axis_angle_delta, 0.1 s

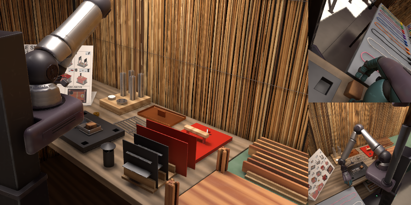R 279 241 33, 0 0 -100, -94 35 0, 44, tips 15 17 124, 24 76 125, 6 77 125, -10 40 66, -21 39 59. Base. Camera -674 -709 654, 84 38 -39, 41 -91 2

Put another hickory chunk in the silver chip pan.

position: 0.0 0.0 0.0; rotation: 0.25 -0.94 -0.24 0.1; gripper: 3.9; thumb: 0.0 0.5 0.0; index: 0.0 -0.5 0.0; middle: 0.0 -0.5 0.0; ring: 0.0 0.0 0.0; little: 0.0 0.0 0.0
base: 0.0 0.0 0.0
